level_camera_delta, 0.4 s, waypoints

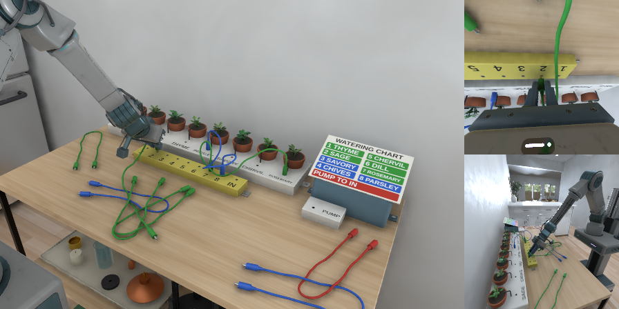R -216 566 1010, 21 76 62, -94 -1 34, 13. Base. Camera 625, 2 51 86, 100 -4 0

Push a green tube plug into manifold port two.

R497520498499500500487 B500500500
